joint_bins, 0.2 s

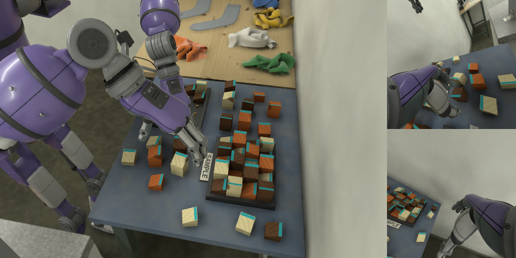R joints 90 39 -56 97 -127 92 -134, 562 -165 309, 0 0 -100, 100 0 0, 96, tips 15 -12 123, 21 106 124, 4 106 125, -13 107 122. L joints 101 46 -111 110 59 -36 34, 457 81 102, 0 1 -100, -70 72 0, 51, tips 15 -14 124, 24 -80 126, 6 -80 125, -10 -40 66. Torso joints 516. Base. Camera 732 -508 730, -24 66 -71, 94 34 -1

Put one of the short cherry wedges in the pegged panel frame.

128 128 128 128 128 128 128 255 128 128 128 128 128 128 128 128 128 128 128 128 133 94 124 105 171 142 77 135 128 128 128 128 128 128 128 128 128 128 128 128 128 128 128 128
